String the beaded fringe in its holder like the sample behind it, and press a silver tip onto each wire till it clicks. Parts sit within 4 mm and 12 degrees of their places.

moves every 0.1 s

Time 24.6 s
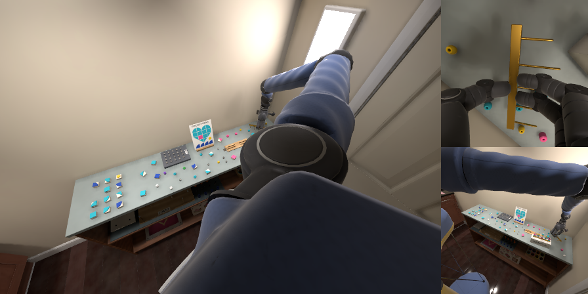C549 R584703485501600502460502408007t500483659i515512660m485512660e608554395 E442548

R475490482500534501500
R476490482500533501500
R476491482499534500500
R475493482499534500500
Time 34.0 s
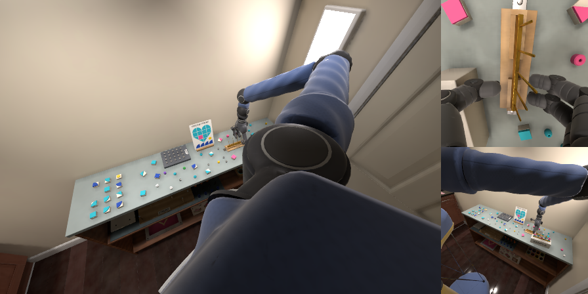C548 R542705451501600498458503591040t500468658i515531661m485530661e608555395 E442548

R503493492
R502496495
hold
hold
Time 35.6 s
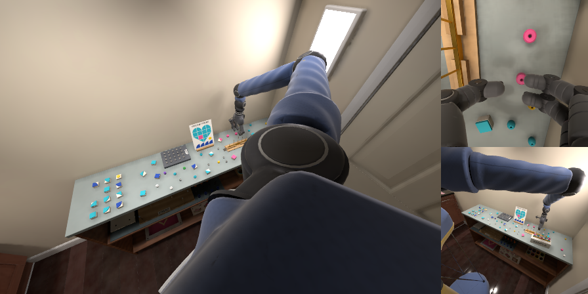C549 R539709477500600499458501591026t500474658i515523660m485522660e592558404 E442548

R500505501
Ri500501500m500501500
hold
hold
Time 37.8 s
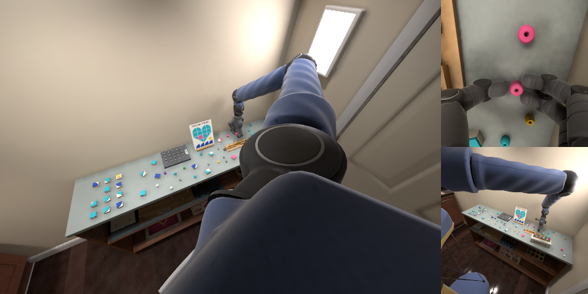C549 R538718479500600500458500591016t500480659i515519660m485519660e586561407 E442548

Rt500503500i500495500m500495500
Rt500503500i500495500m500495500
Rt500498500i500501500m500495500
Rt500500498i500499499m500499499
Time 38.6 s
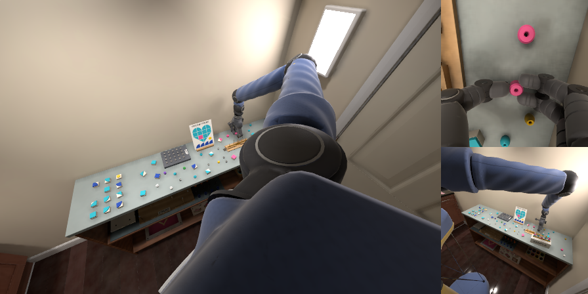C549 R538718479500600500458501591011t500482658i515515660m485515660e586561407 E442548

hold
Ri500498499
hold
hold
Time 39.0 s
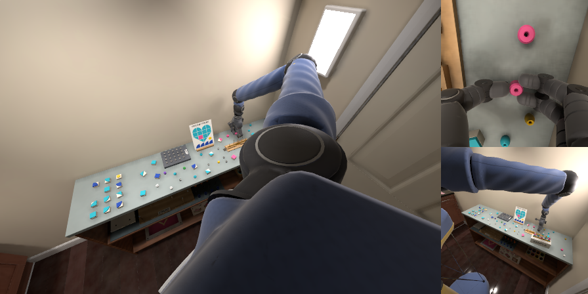C549 R538718479500600500458500591011t500482658i515515660m485515660e586561407 E442548

R500488497
R500475492500501500500
R501464481500503500500
R502458469500505500500
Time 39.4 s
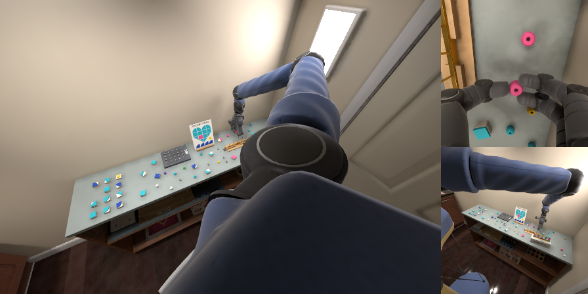C549 R538709475500600500460500591011t500482658i515515660m485515660e593558404 E442548

R501458459500507500500t500502500i500498499m500498499
R500461454500508500500e535493478
R500471456499507500500e528498481
R500480461498506500500i500498499e520499486
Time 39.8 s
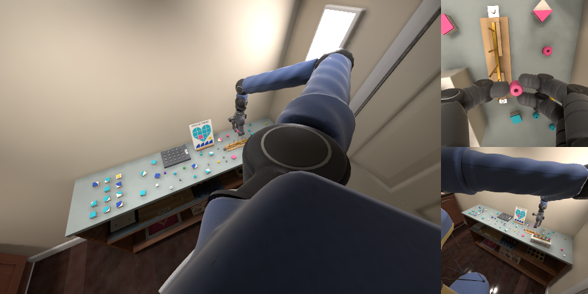C548 R538692458500600501469499595010t500482659i515515660m485514660e610554394 E442548

R500490471498505500500e511498492
R500498480499503500500e505500496
R500500489
hold
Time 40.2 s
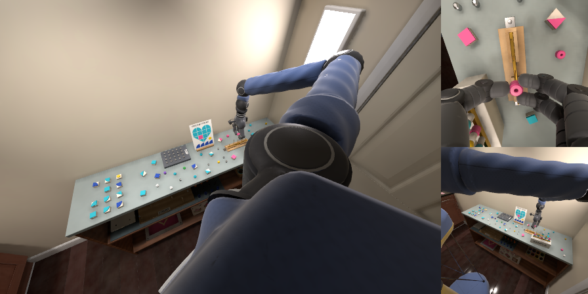C548 R538691449500600501474500597010t500482659i515515660m485514660e615554391 E442548

R500498498
hold
hold
hold
R500504498
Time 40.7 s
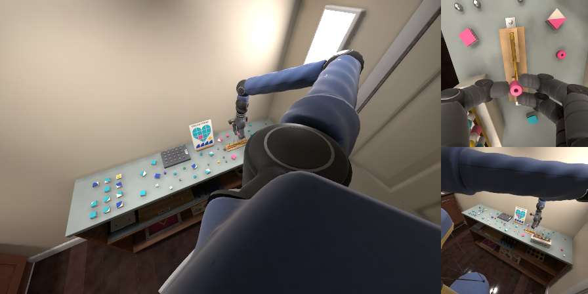C548 R537691449500600500474500597010t500482659i515515660m485514660e614554391 E442548

R499510499
R499515499
R500519499
R501521498
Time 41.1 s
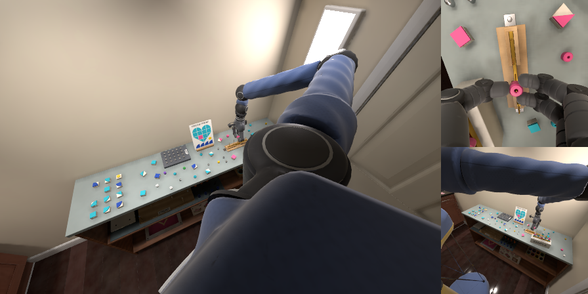C548 R537699449500600500474500597010t500482659i515514660m485514660e611554393 E442548

R500521498
R500521498
R500520499i500498499
R500517498
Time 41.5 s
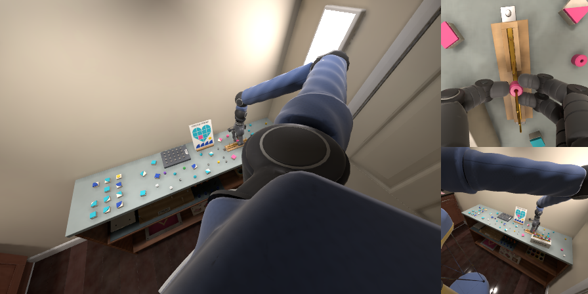C548 R537709449500600500474501597010t500482659i515514660m485514660e606555396 E442548

R500512498
hold
R500500498
Ri500499500
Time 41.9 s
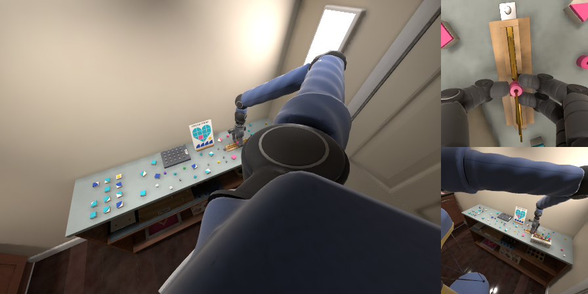C548 R537712449500600500474500597010t500482659i515514659m485514660e605555397 E442548

hold
R500498499t500501500
Rm500499500
R500497499t500499500i500501500m500501500
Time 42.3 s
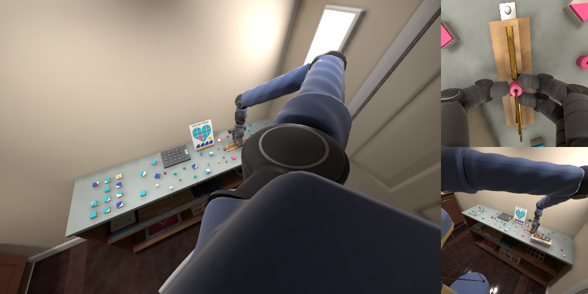C548 R537712449500600500474500597010t500482659i515514660m485514660e605555397 E442548

Rt500498500i500502500m500502500
R500496499t500496500i500504500m500504500
R501489499500501500500t500495500i500505500m500505500
R503480501500502500500i500506500m500506500
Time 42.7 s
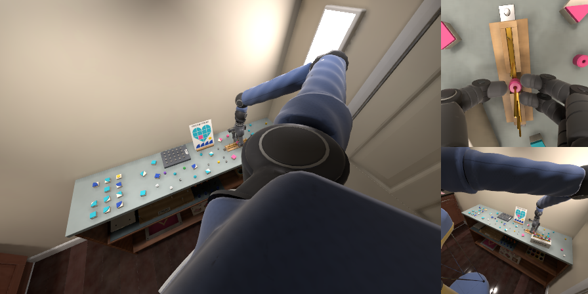C549 R537708449500600500475500597019t500477659i515519660m485519660e606555397 E442548

R510468508500504500500
R517462516500508500500i500503500e515498489
R525469527500513500500e510501493
R531483537500516500500e500502500
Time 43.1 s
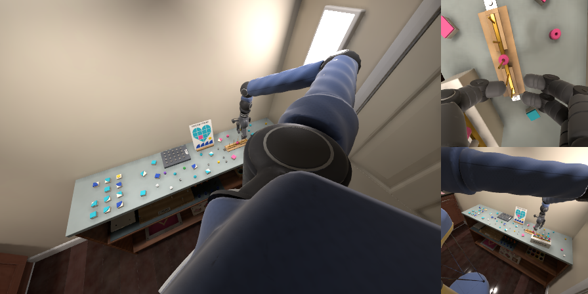C548 R546696459499600500490500599024t500476659i515522660m485522660e613554392 E442548

R534499543500518499500e488502509
R532510545500519499500e478504515
R529514545500518499500
R525515543501517499500
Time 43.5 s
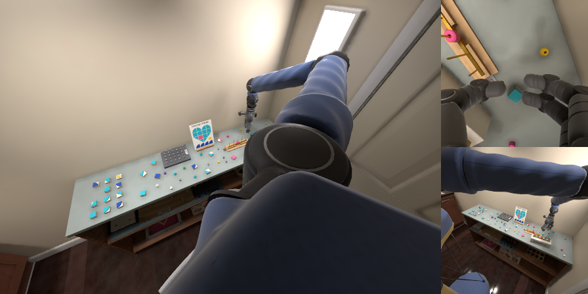C548 R558700476500600499514502599024t500476659i515522660m485522660e606555396 E442548

R519517534502513500500
R514519523502509500500
R509517512502505499500
R504513505501502499500
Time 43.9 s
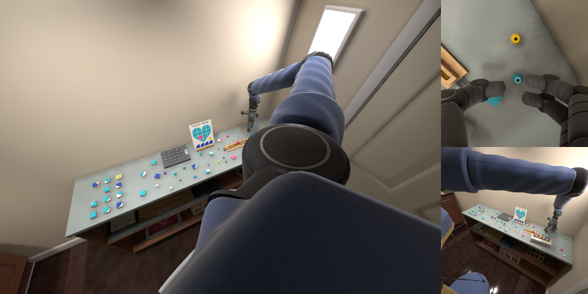C549 R565709488500600499529501596024t500476659i515522660m485522660e596557402 E442548

R501506500501501500500
hold
hold
R500498498
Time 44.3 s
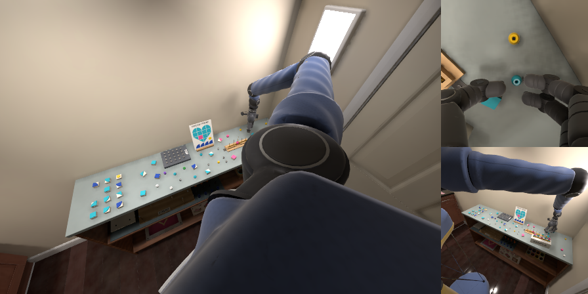C549 R565710488500600500529500596024t500476659i515522660m485522660e595558403 E442548

R500500499
R500507498
R501514498
R500515498
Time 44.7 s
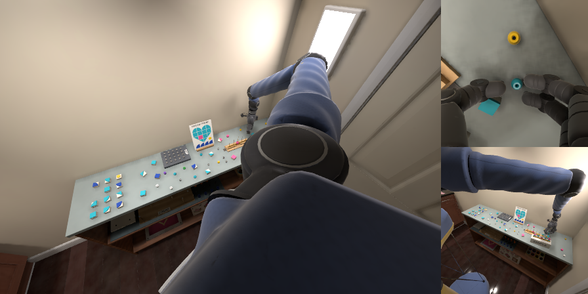C549 R565715488500600500529500596024t500476659i515522660m485522660e593559404 E442548

R500512498
R501505498
hold
hold
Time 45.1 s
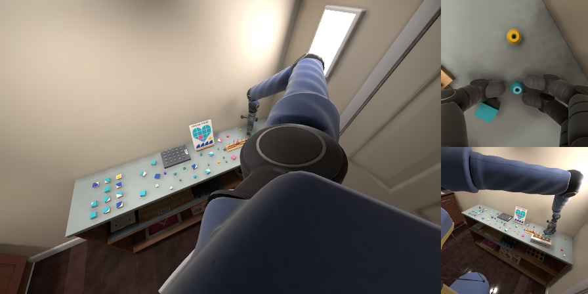C549 R566718488500600500529500596024t500476659i515522660m485522660e591560405 E442548

hold
Rt500506499i500496500m500496500
Ri500495500m500495500
Rt500506500m500495500
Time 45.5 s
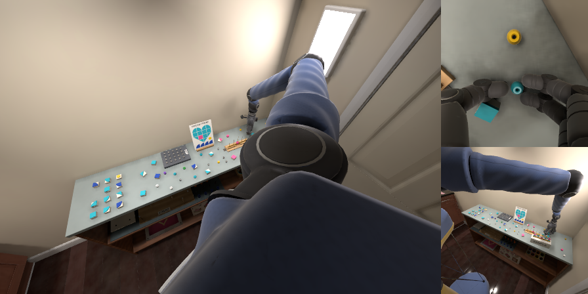C549 R566718488500600500529500596017t500480658i515520660m485520660e591560405 E442548

Ri500495500m500495500
R500498498t500502500i500495500m500495500
Rt500503500i500495500m500495500
Rt500498500i500495500m500500499
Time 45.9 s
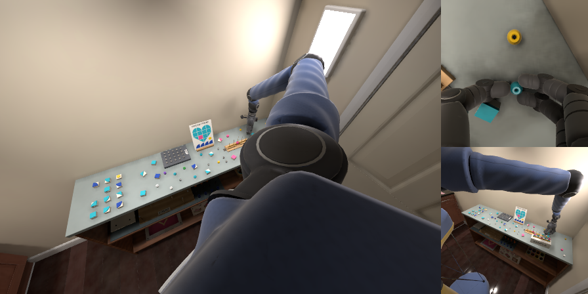C549 R565718488500600500529500596009t500483659i515514660m485514661e591560405 E442548

Ri500495500m500501500
Ri500495500
Ri500494499
Rt500503499i500499499m500499499
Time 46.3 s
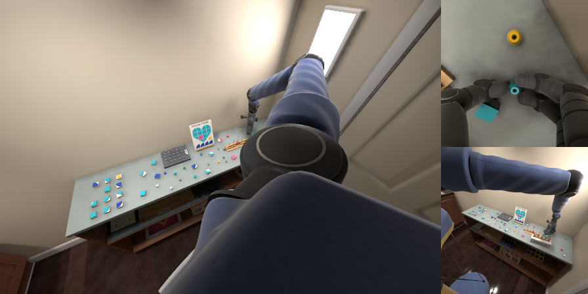C549 R565718488500600500529500596010t500480659i515510661m485515660e591560405 E442548

Rt500504498i500499498m500498499
hold
Rt500503499i500498498m500498499
Rt500502500i500498500
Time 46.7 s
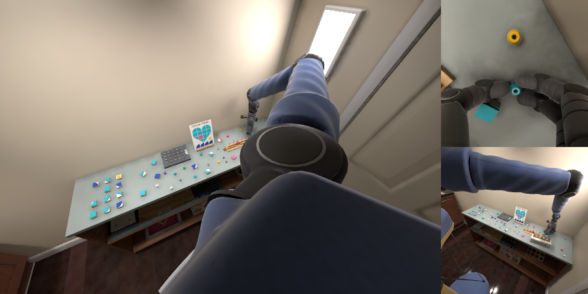C549 R565718488500600500529500596008t500482658i515511660m485515660e591560405 E442548

Ri500498500
hold
Ri500498499
hold
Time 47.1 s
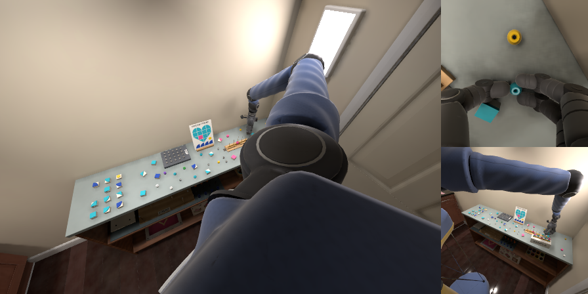C549 R565718488500600500529500596008t500482659i515511660m485514660e591560405 E442548

hold
hold
hold
R499489497
R497479494500498500500
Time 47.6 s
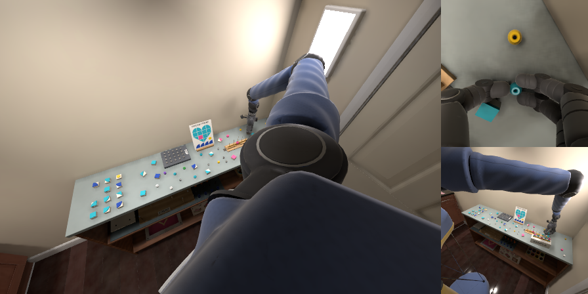C549 R565717488500600500529500596008t500482659i515511660m485514660e592559404 E442548

R489471485500494500500
R479469475500490500500
R472471467500486500500
R467475462499484500500t500502499
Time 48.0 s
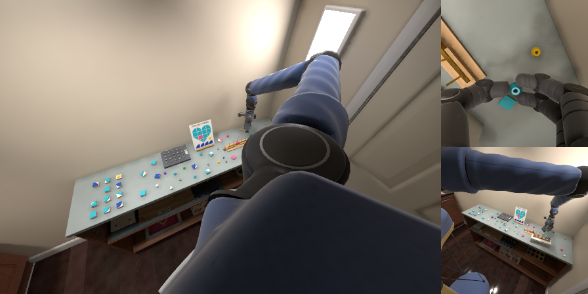C549 R557704479500600501515499599008t500482659i515511660m485514660e603556398 E442548

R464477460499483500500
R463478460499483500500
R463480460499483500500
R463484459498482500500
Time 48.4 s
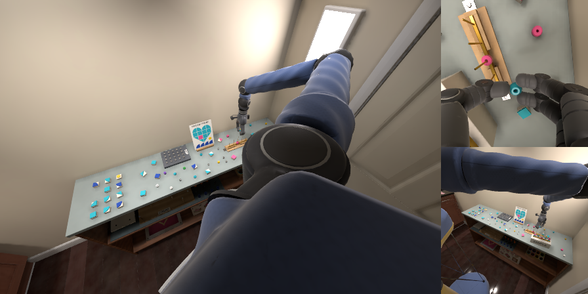C548 R541695463500600501489499599008t500482659i515511660m485514660e609553395 E442548

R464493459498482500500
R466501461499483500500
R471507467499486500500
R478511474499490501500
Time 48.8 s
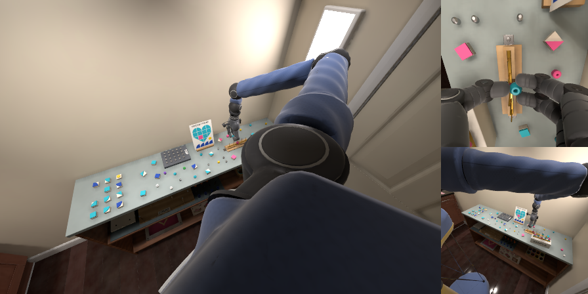C548 R526695447501600500465500594007t500483658i515510660m485514659e606554397 E442548

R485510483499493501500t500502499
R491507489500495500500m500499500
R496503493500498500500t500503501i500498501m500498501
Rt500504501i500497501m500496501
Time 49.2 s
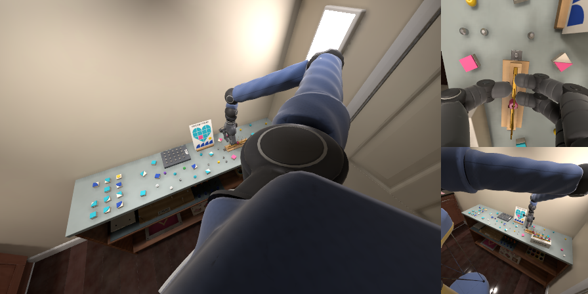C548 R521699442501600500458500591004t500484658i515509659m485513659e603554399 E442548

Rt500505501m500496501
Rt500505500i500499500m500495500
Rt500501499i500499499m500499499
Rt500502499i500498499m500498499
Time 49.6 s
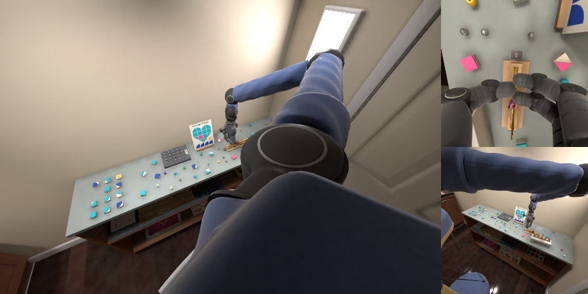C548 R521699442500600500458500591000t500490658i515506660m485508660e603554399 E442548

Rt500501499i500498499
hold
R500498499500499500500
R497498505501495499500t500497500i500504500m500504500
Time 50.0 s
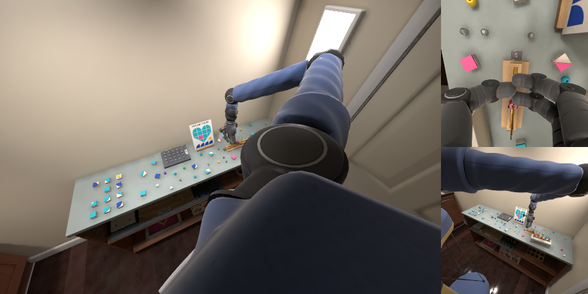C548 R521699442500600500457500590000t500491658i515505660m485507659e603554399 E442548

R494498514502489499500t500490502i500511501m500511501
R490498524502481499500t500486501i500516501m500515501
R487500533502475498500i500514501
R485506537503473498500i500508500
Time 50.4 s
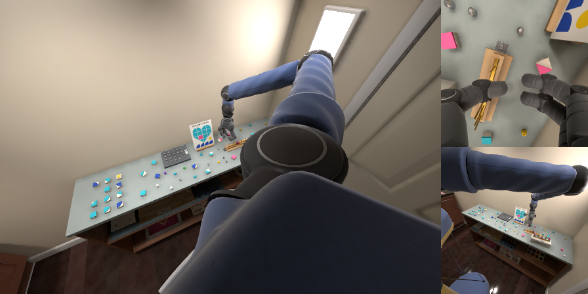C548 R517700455502600503431499573021t500477659i515521660m485521660e596556403 E442548

R485513537504473499500
R488517531504476499500
R492518523504481500500
R495515515503488500500
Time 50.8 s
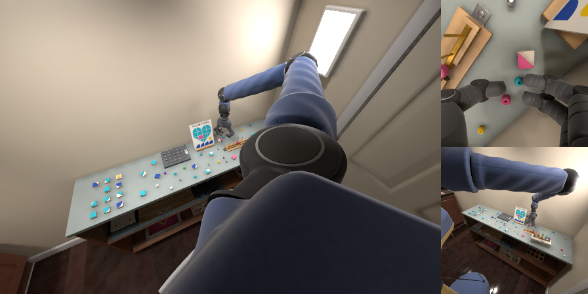C549 R512708468501600508411497546024t500476659i515522660m485522660e586560407 E442548

R498511508502493500500
R499505502
R501500499
hold
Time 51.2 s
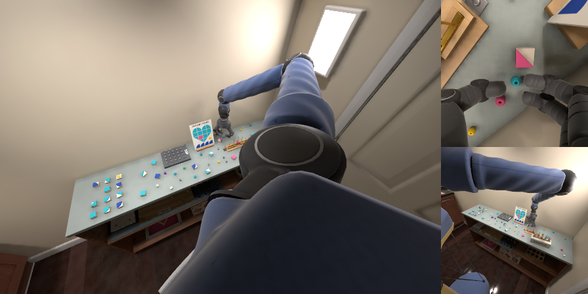C549 R512710469501600509410497543024t500476659i515522660m485522660e584561409 E442548

hold
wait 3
R501498499
hold
hold
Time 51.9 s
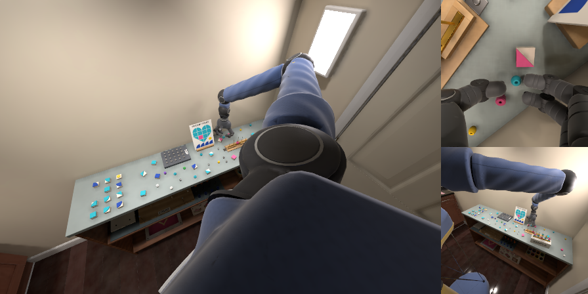C549 R512710469501600509410497543024t500476659i515522660m485522660e584561408 E442548

hold
R501507501498500500500
R502515502496500500500
R501516501
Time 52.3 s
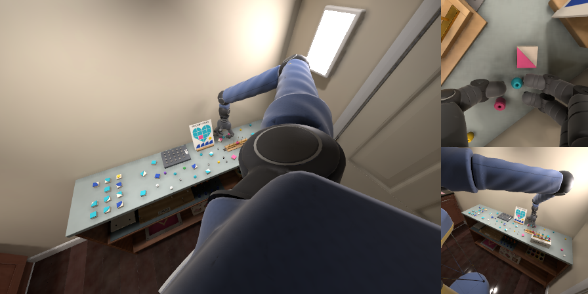C548 R512714470501600506410498543024t500476659i515522660m485522660e581563410 E442548

R500512499
R501505498
R501500498
hold
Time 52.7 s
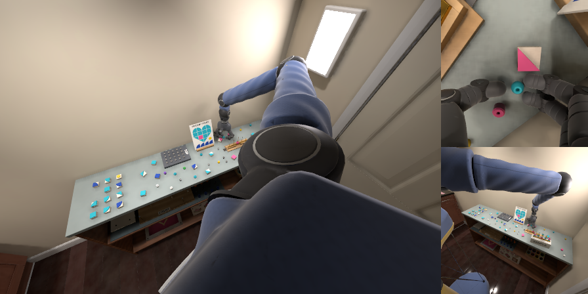C549 R512718470501600505410498543024t500476659i515522660m485522660e579564410 E442548

hold
Rt500506500i500496500m500496500
Ri500495500m500495500
Rt500506500m500495500
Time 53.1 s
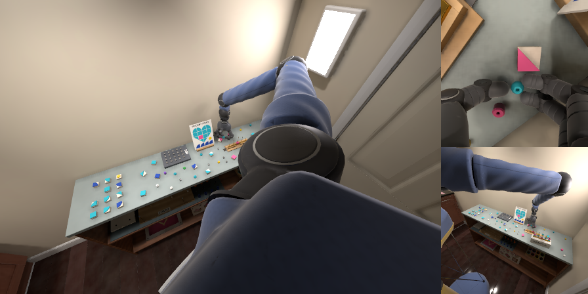C549 R512718470501600505410498543015t500481659i515519660m485519660e579564410 E442548

Ri500495500m500495500
Rt500503500i500495500m500495500
Rt500498500i500500501m500495500
Ri500501500m500495500
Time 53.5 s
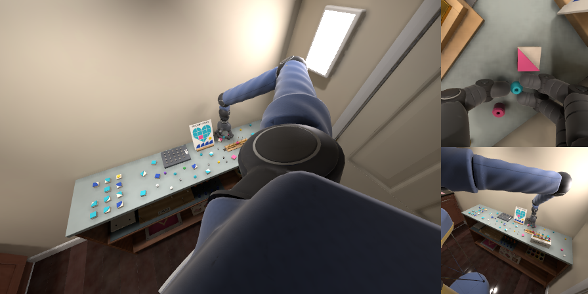C548 R512718470501600505410498543011t500482659i515516660m485514660e579564410 E442548

Rm500495500
Rm500495500
Rt500501499i500499500m500499499
Rt500503499i500498500m500499499
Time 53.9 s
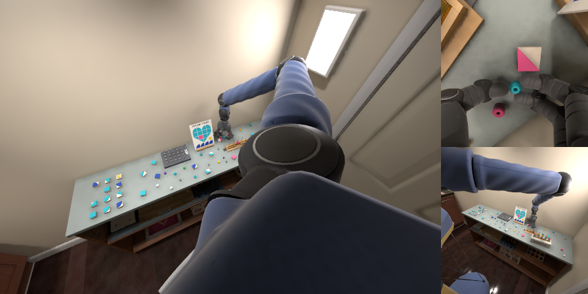C549 R512718470501600505410498543010t500481658i515516660m485510660e579564410 E442548

hold
Rt500503499i500498499
hold
hold
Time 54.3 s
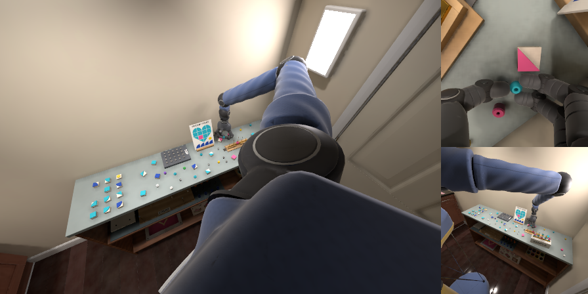C549 R512718470501600505410498543009t500482658i515516660m485510660e579564410 E442548

R501488497
R502478493500503500500i500498500
R506468482499509500500
R510464470498515501500
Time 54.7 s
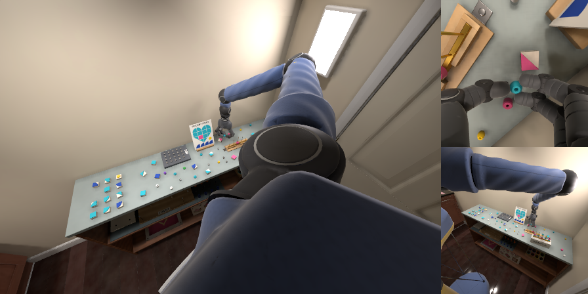C549 R514708465501600505414498551008t500482658i515516660m485510660e585561408 E442548

R514466461498519501500
R516473456497522500500m500498499
R514482458497522500500t500503499
R512492464497519501500i500497499
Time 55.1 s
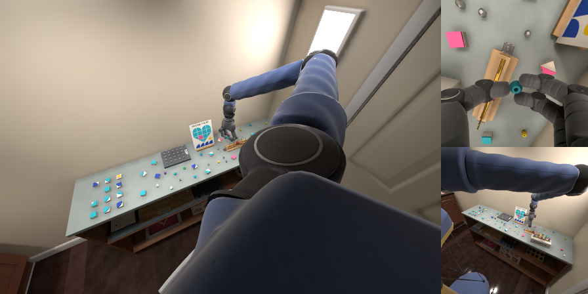C548 R519698448501600502434499575008t500483658i515516660m485510660e599555402 E442548

R509499474498514501500
R506502483498508500500m500498499
R503501491499504500500
Rt500502500i500498499
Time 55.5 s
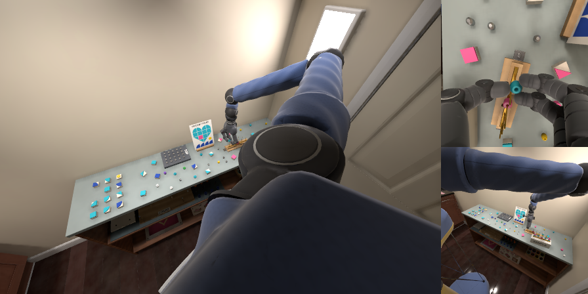C548 R521699442500600500443500582008t500483658i515516660m485510660e603554399 E442548

R500498498
Rt500502499
R500500498
R501505499
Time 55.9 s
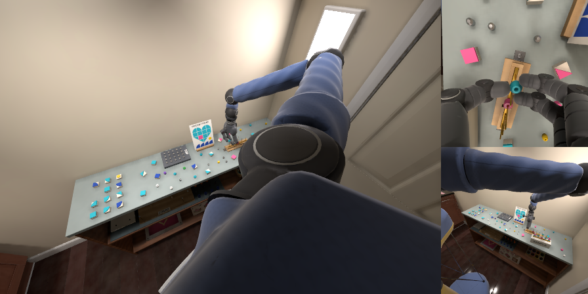C548 R521699442500600500443500582008t500483659i515516660m485510660e603554399 E442548

R502511499
R502518499
R501522498
R500519499
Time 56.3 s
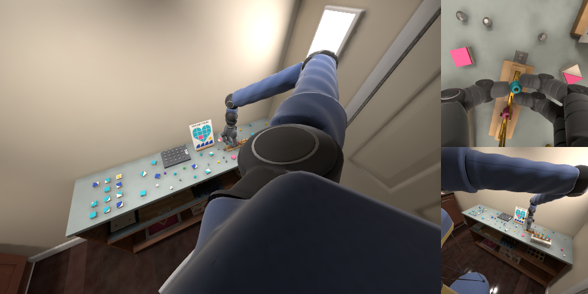C548 R522709442500600500443500582008t500483659i515516660m485510660e599556401 E442548

R500514499
R501507498
hold
Ri500497498m500499500
